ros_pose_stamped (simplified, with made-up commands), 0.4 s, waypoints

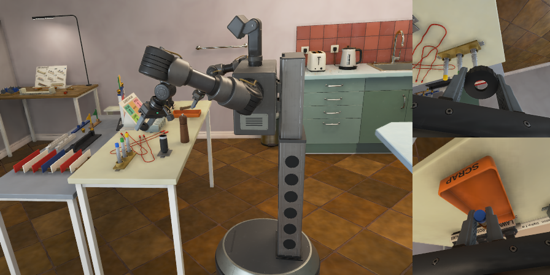R 525 -655 67, 54 -10 -84, 18 98 0, 16. L 529 226 221, 61 -5 -79, 40 88 26, 47. Base. Camera -52 1531 682, 21 -91 -35, -98 -20 -6
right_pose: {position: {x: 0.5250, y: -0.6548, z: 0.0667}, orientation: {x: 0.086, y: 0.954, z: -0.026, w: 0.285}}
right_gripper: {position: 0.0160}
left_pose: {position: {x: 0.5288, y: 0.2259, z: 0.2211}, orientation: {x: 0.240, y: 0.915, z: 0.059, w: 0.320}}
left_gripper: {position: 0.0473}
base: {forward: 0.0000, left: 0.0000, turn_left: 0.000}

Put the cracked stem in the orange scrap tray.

right_pose: {position: {x: 0.5314, y: -0.6566, z: 0.0346}, orientation: {x: 0.085, y: 0.936, z: -0.030, w: 0.341}}
right_gripper: {position: 0.0001}
left_pose: {position: {x: 0.5283, y: 0.2258, z: 0.2214}, orientation: {x: 0.240, y: 0.915, z: 0.059, w: 0.320}}
left_gripper: {position: 0.0369}
